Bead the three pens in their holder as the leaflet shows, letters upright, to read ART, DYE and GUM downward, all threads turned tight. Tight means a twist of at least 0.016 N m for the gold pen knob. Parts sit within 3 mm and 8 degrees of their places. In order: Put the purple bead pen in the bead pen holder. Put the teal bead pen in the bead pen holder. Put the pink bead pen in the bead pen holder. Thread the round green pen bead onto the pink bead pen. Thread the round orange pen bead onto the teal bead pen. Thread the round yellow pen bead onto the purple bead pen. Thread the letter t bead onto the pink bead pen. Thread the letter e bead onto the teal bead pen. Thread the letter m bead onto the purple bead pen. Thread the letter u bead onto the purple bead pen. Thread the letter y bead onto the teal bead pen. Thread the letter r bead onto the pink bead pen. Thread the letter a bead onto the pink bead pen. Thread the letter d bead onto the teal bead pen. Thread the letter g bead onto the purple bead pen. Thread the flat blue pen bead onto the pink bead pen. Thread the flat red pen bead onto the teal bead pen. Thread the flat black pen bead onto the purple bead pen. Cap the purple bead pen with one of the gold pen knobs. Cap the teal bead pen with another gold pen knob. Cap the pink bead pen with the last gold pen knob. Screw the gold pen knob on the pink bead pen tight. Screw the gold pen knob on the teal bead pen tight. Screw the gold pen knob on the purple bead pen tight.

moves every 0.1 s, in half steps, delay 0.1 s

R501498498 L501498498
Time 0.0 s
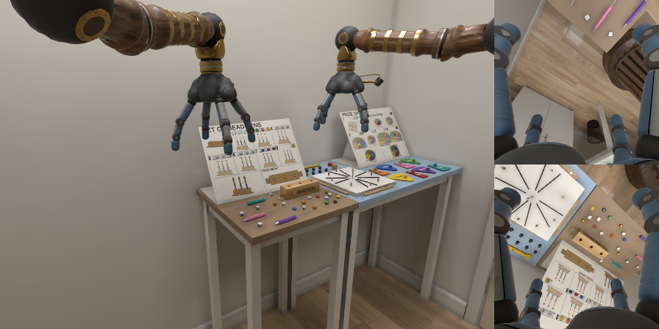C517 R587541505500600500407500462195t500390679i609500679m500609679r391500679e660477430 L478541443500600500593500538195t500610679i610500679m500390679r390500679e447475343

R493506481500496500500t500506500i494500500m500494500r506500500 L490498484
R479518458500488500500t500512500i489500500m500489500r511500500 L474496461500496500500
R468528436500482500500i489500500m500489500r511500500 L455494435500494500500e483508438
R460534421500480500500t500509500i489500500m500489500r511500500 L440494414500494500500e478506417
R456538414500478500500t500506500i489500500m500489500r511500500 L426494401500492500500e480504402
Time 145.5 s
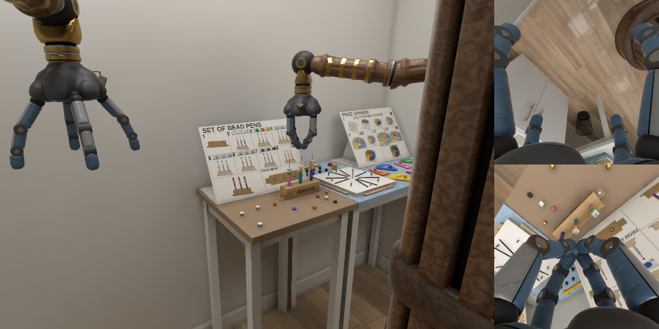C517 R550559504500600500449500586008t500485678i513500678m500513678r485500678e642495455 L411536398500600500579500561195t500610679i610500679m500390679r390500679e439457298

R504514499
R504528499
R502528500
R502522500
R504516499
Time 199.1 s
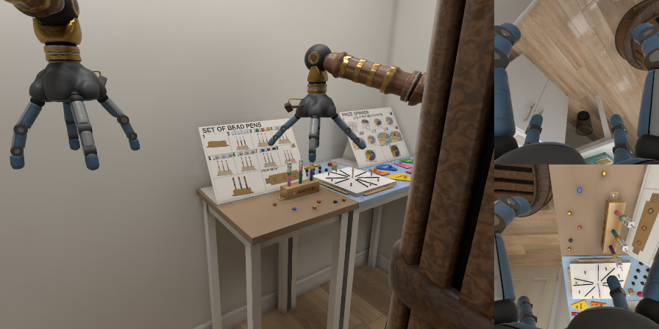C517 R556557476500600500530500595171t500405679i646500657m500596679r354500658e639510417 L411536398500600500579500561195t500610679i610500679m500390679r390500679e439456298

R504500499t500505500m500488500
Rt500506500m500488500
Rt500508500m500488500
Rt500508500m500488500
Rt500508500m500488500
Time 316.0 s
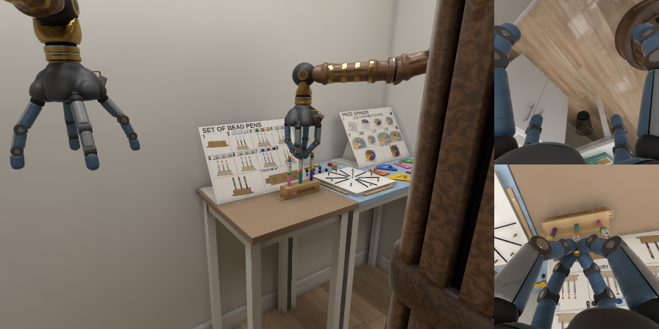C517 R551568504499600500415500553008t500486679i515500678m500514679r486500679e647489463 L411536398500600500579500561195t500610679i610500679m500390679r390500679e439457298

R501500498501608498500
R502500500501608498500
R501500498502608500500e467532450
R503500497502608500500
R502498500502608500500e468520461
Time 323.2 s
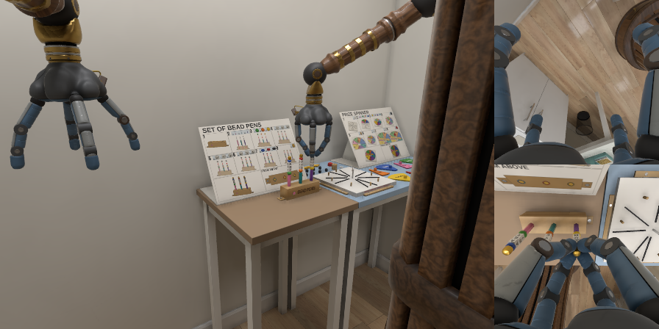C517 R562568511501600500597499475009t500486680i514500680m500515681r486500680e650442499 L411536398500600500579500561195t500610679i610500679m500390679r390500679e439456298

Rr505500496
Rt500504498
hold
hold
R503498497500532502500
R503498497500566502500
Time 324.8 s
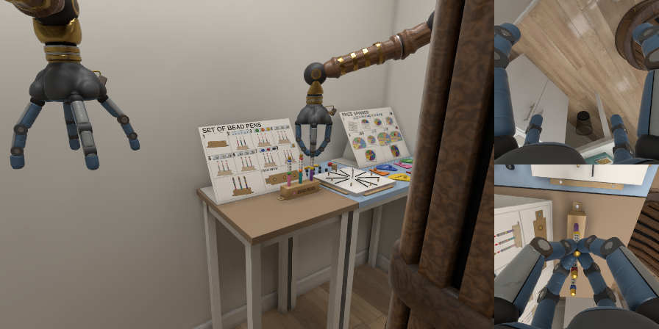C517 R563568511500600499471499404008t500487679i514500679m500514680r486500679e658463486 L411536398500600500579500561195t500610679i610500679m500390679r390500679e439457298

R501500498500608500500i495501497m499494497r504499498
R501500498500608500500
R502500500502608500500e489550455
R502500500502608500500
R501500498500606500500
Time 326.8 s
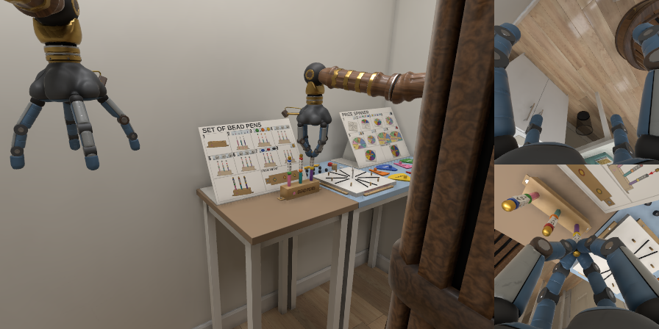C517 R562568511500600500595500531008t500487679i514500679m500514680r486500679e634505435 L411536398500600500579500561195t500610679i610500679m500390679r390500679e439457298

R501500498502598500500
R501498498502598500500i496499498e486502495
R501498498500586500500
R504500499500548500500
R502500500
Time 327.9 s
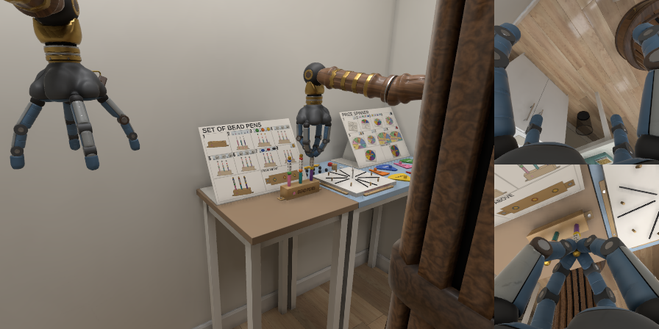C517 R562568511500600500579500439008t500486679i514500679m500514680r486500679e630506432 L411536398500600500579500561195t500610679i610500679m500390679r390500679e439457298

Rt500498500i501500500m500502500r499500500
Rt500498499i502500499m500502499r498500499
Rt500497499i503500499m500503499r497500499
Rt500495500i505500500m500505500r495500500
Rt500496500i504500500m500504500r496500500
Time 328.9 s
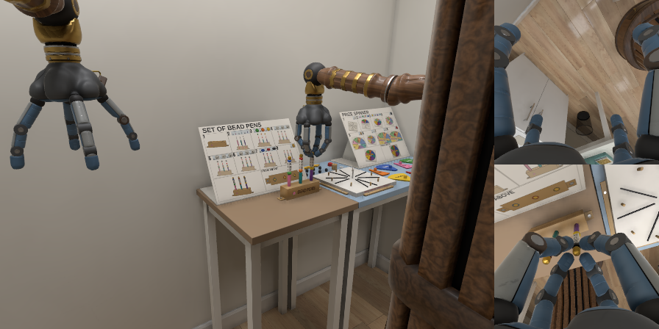C517 R562568511501600500584499446020t500480679i520500679m500520679r480500679e630506432 L411536398500600500579500561195t500610679i610500679m500390679r390500679e439457298

R504500501500402500500e517494518
R502498500500400500500
R504498499500400500500
R501498498500398502500e522490523
R504498499499398502500
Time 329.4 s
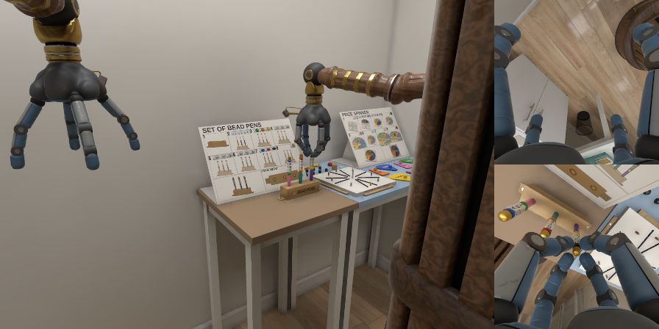C517 R562568511501600501593499536020t500480679i520500679m500520679r480500679e633506434 L411536398500600500579500561195t500610679i610500679m500390679r390500679e439457298

R504498501498398500500
R502500500500394500500e530484538
R504498499500392500500
R504498499498392500500e536476547
R502498500498392500500
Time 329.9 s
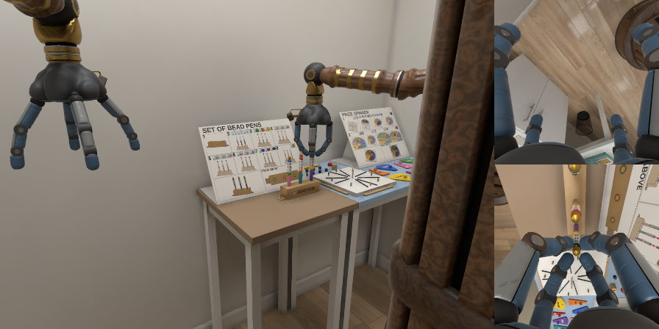C517 R562568511500600501518499598020t500480679i520500679m500520679r480500679e642502442 L411536398500600500579500561195t500610679i610500679m500390679r390500679e439457298

R504498499498392500500e537464557
R504498499498392500500
R504498501498392500500e534456562
R502498500499392502500
R502498500499392502500
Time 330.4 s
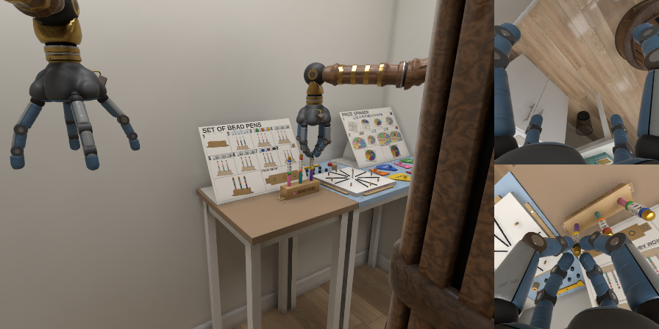C517 R563568511500600501424500565020t500480679i520500679m500520679r480500679e652493456 L411536398500600500579500561195t500610679i610500679m500390679r390500679e439457298

R502498500498392500500e520446563
R504498499498392500500
R502498500498390500500
R502498500498390500500e506442558
R502496500498392500500
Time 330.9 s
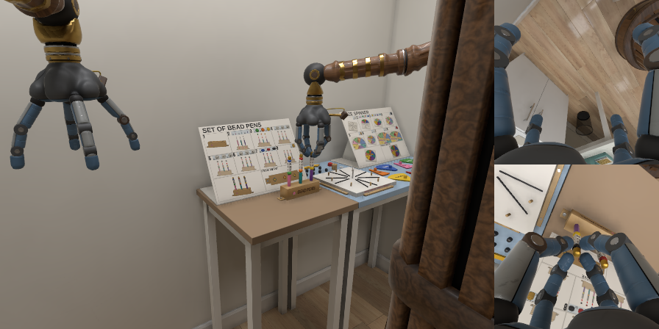C517 R562568511500600500406500467020t500480679i520500679m500520679r480500679e658479472 L411536398500600500579500561195t500610679i610500679m500390679r390500679e439457298

R502496500499394502500
R504498499500396502500
R503498497500396500500e490444544
R501498498498396500500
R502498500498396500500
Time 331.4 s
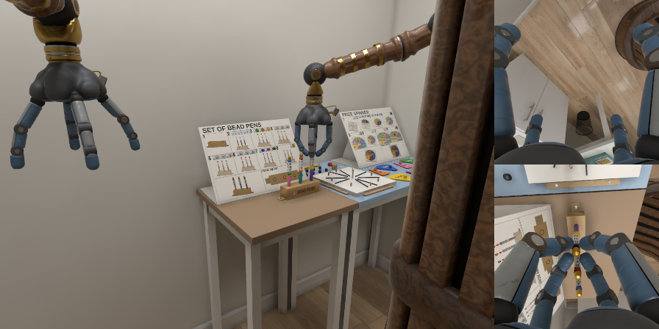C517 R562568511501600500478500402020t500480679i520500679m500520679r480500679e658463485 L411536398500600500579500561195t500610679i610500679m500390679r390500679e439456298

R504498499500398500500
R504496499500398502500
R504498499498396500500
R502498500498396500500e475452531
R502498500498400500500
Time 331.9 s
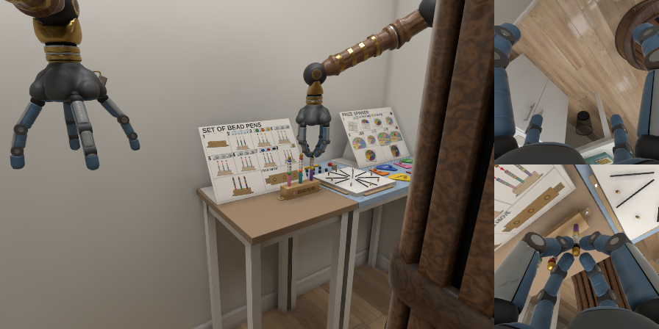C517 R562568511501600500570499429020t500480679i520500679m500520679r480500679e654450494 L411536398500600500579500561195t500610679i610500679m500390679r390500679e439456298

R504498499500408500500t500503500i498500500m500497500r502500500
R504498499500444500500t500506500i495500500m500495500r505500500
R501498498499482502500m500495500
Rt500506500i495500500m500494500r505500500
R504498499500500500500t500506500i495500500m500494500r505500500
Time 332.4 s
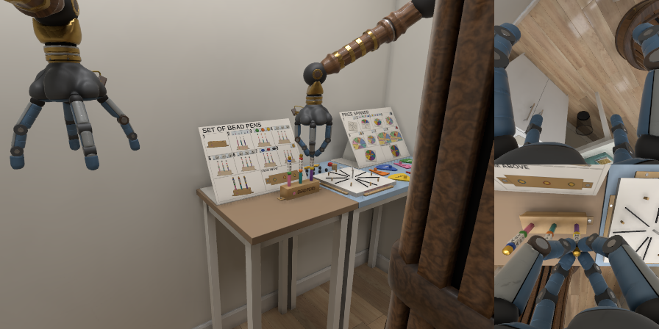C517 R562568511500600500597500475011t500485679i516500679m500516679r484500679e650442499 L411536398500600500579500561195t500610679i610500679m500390679r390500679e439456298

Rt500501499i495500500m500499499r501500500
Rt500503498i496500498m500494497r504500498
Rt500504496i495500496m500492495r506500496
Rm500493496
Rt500504498i496500497r505500497
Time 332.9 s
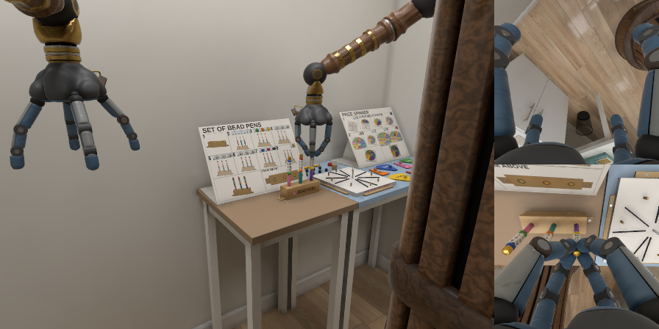C517 R562568511501600500597499475009t500486679i514500679m500515680r485500679e650442499 L411536398500600500579500561195t500610679i610500679m500390679r390500679e439456298

hold
hold
R502498500500544500500
R502500500500590500500e512534483
R503500497500604500500
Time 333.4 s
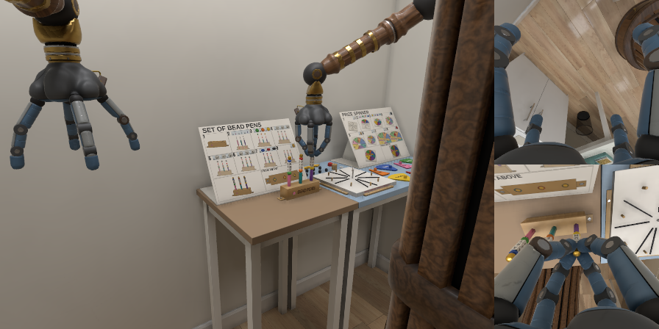C517 R562568511501600500588499453009t500486679i514500679m500515679r485500679e651444498 L411536398500600500579500561195t500610679i610500679m500390679r390500679e439456298

R504500499502604500500
R502498500502604500500
R502498500500604500500
R501500498500602500500
R503500497502602500500e506546468
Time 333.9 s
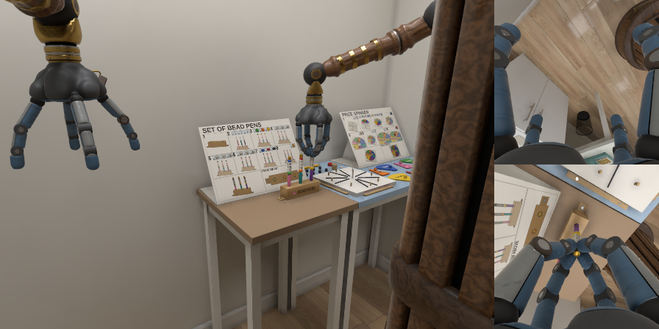C517 R562568511500600499509499400009t500486679i514500679m500515679r485500679e656456490 L411536398500600500579500561195t500610679i610500679m500390679r390500679e439456298

R501500498502604500500
R502500500502604500500
R504500499500604500500
R504500499500606500500e496552458
R501500498502608500500
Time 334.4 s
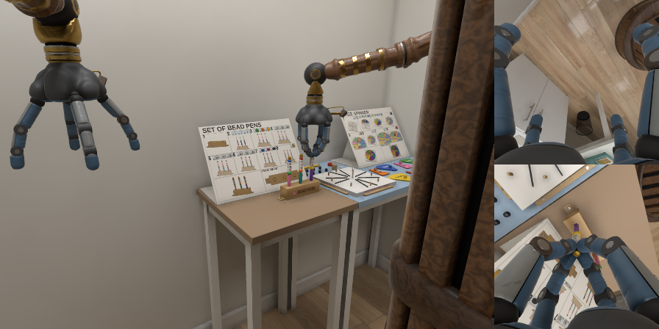C517 R563568511500600499421499439009t500486679i514500679m500515679r486500679e659471479 L411536398500600500579500561195t500610679i610500679m500390679r390500679e439456298

R501500498502608500500
R501500498500608500500
R502500500500608500500e478548452
R502500500500608498500
R501500498501608498500
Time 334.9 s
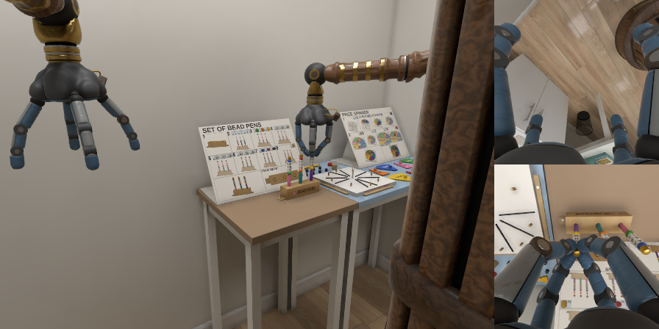C517 R562568511499600499407499537009t500486679i514500679m500515679r486500679e656485465 L411536398500600500579500561195t500610679i610500679m500390679r390500679e439456298

R501500498502610500500e468546444
R501500498502610500500
R501500498502608500500
R501500498502608500500e461530452
R502500500502608500500
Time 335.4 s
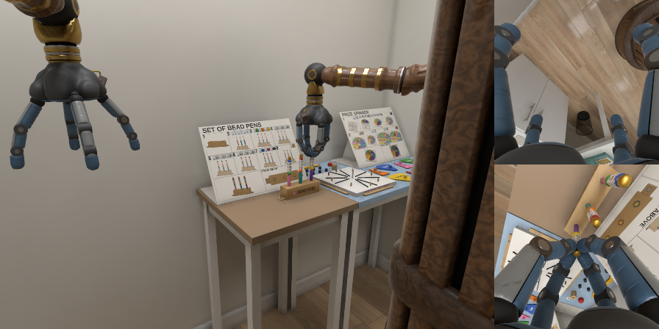C517 R562568511499600500486500599009t500486679i514500679m500515679r486500679e647498449 L411536398500600500579500561195t500610679i610500679m500390679r390500679e439457298

R502500500502608500500
R501500498500606500500m499495498r505501498e465520467
R501498498502606500500
R504498499501604498500e472510480
R501500498502602500500
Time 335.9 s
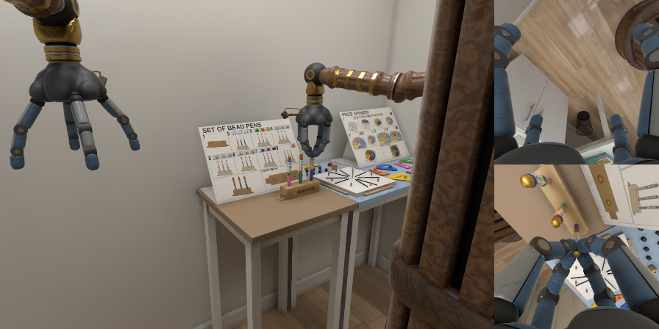C517 R562568511500600500578500563009t500486679i514500679m500515680r485500679e637504438 L411536398500600500579500561195t500610679i610500679m500390679r390500679e439457298

R502500500502602500500
R501500498500600500500e481504490
R501500498500600500500
R502500500502600500500
R502500500502594500500
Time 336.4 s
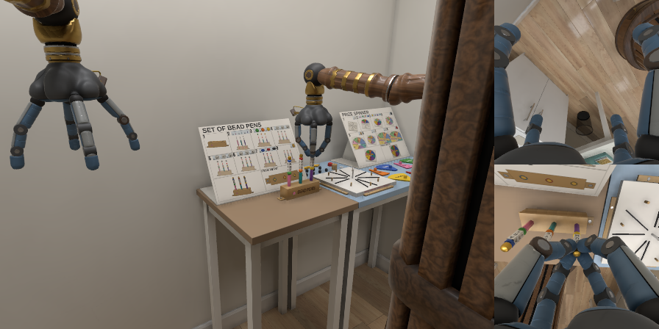C517 R562568511500600500596500471009t500486679i514500678m500515680r485500679e631506433 L411536398500600500579500561195t500610679i610500679m500390679r390500679e439457298

R504500499502560500500t500504498i497499498m500494497
R501500498
R502500500500502500500
hold
hold
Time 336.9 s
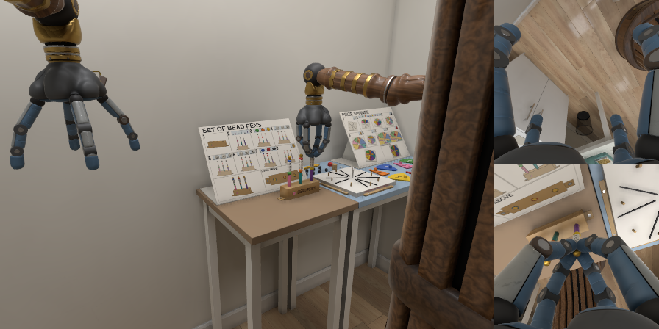C517 R562568511501600500579499439009t500487679i514499678m500515680r486500679e629507431 L411536398500600500579500561195t500610679i610500679m500390679r390500679e439457298

Ri497500499m500495498r504500498
Rt500501499i499500499m500498499r501500499
Rt500499500i501500500m500501500r499500500
Ri501500500m500501500
Rt500498500i502500500m500502500r498500500
Rt500497500i503500500m500503500r497500500
Rt500495500i505500500m500505500r495500500
Ri503500500m500504499r496500500
Rm500502500r498500500
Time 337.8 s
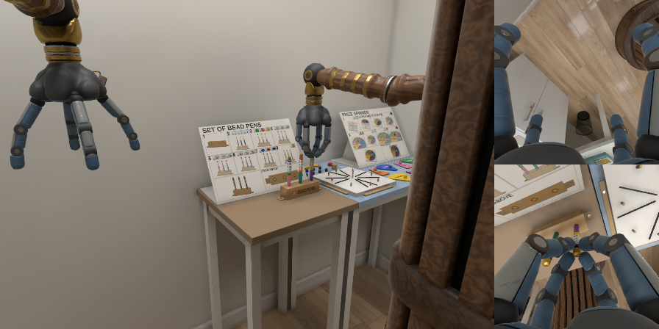C517 R562568511501600500579499439018t500482679i519500678m500519680r481500679e629507431 L411536398500600500579500561195t500610679i610500679m500390679r390500679e439457298

Rm500500499
R503498497500496500500
R503498497500462500500e511496512
R502498500500424500500
R502498501500406500500
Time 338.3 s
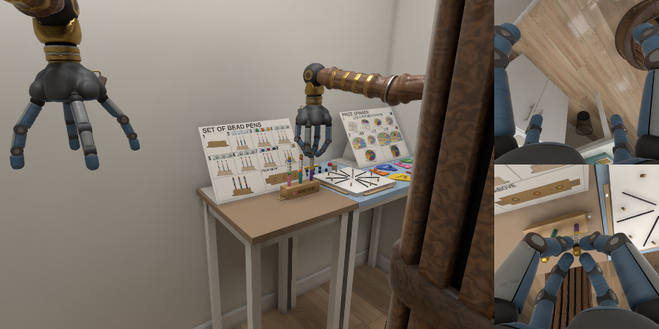C517 R562568511501600500590499456020t500480679i519500678m500520679r480500679e630506431 L411536398500600500579500561195t500610679i610500679m500390679r390500679e439457298

R501500498500400502500e516494517
R504498499500400502500
R504498499498402500500
R503500497498400500500e521490528
R504500499500398500500
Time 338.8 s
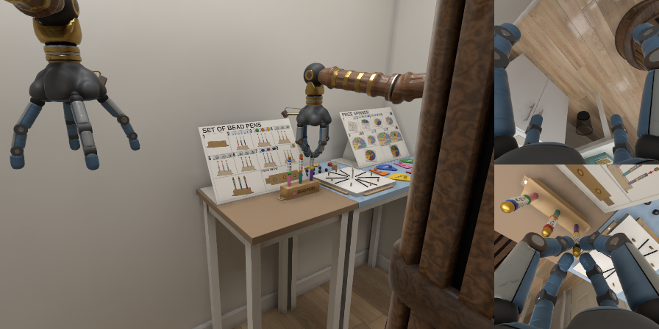C517 R562568511500600500588500548020t500480679i519500678m500520679r480500679e634505435 L411536398500600500579500561195t500610679i610500679m500390679r390500679e439456298

R504498501500398500500e529486532
R502498500498394500500
R504498499498392500500e536476545
R504498499498392500500
R504498499498392500500e538468553
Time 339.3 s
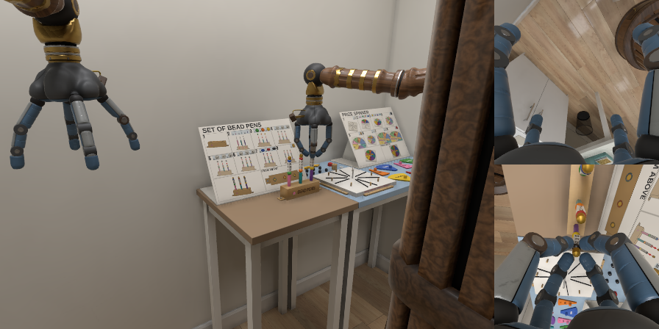C517 R562568511500600501506499600020t500480679i519500678m500520679r480500679e643501443 L411536398500600500579500561195t500610679i610500679m500390679r390500679e439457298

R501498498499392502500
R502498500499392502500e535460559
R502498500498392500500
R504498501500392500500
R502498500498392500500e524448562
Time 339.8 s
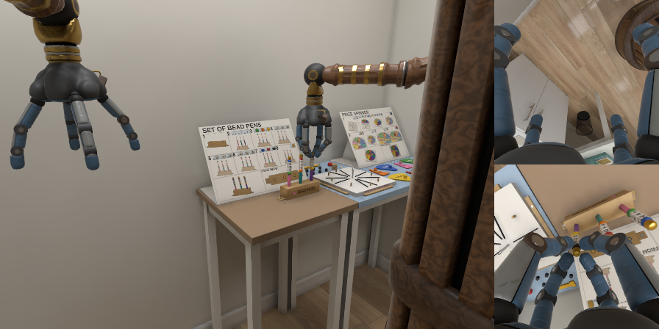C517 R562568511500600500417500556020t500480679i519500678m500520679r480500679e653491458 L411536398500600500579500561195t500610679i610500679m500390679r390500679e439457298

R502498500498392500500
R502496500498392500500
R502498500498390500500e510442557
R502498500499390502500
R504498499499392502500
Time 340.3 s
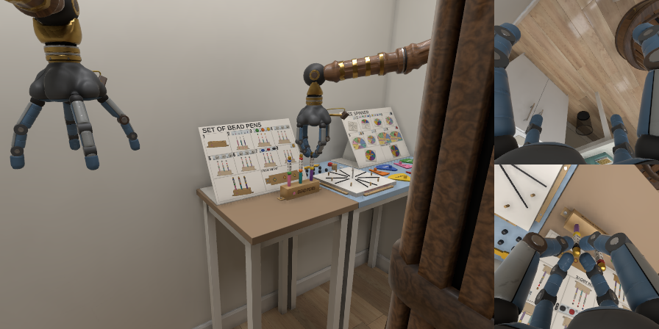C517 R562569511500600500410501455020t500480679i519500678m500520679r480500679e658477474 L411536398500600500579500561195t500610679i610500679m500390679r390500679e439457298

R504496499498396500500
R502496500500396500500e489444548
R502498500500396500500
R502498500498398500500
R502498500498398500500
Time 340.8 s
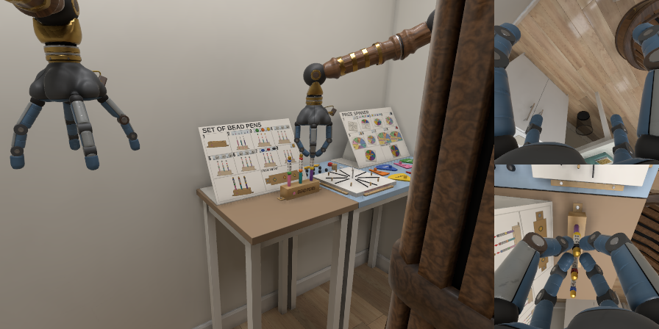C517 R562568511501600500490500401020t500480679i519500678m500520679r480500679e657462487 L411536398500600500579500561195t500610679i610500679m500390679r390500679e439456298

R504498499499396502500
R503498497499396502500e481450533
R504498499500398500500
R502498500500398500500
R502498500498400500500t500502500r501500500
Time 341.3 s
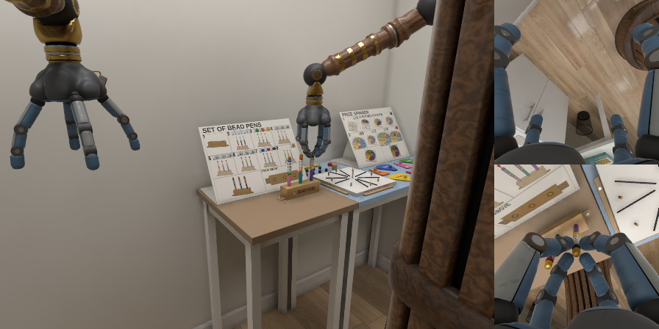C517 R563568511501600501578500437020t500480679i519500678m500520679r480500679e653448496 L411536398500600500579500561195t500610679i610500679m500390679r390500679e439457298

R502498500498428500500t500506500i496500501m500496501r505500500
R504498499500468502500
Rt500506499i495500500m500495500r506500500
Rt500506499i494500499m500493499r506500499
Rt500506499i494500499m500493499r506500499
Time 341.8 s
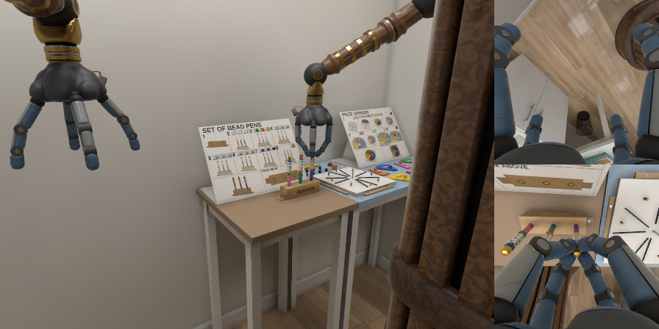C517 R563568511500600501597500476010t500486679i516500679m500516680r485500679e651442499 L411536398500600500579500561195t500610679i610500679m500390679r390500679e439457298

Rt500501499i498500499m500497499r502500499
Rt500503497i495500496m500494495r506500496
Ri495500496r506500496
Rm499494497
Ri496501498m499495498r505500498
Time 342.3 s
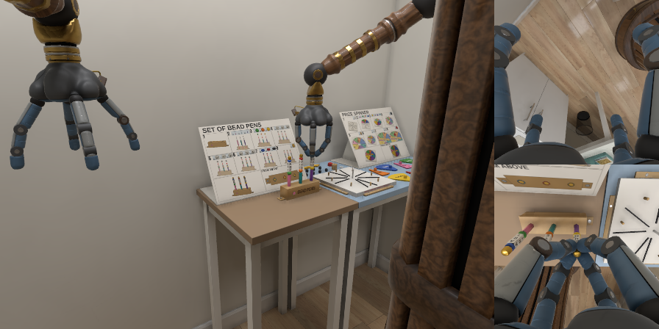C517 R562568511500600500597500475008t500487679i514499678m501515679r486500679e651443499 L411536398500600500579500561195t500610679i610500679m500390679r390500679e439457298

hold
hold
R501498498500544500500
R501498498500588500500e510534483
R502500500500604500500
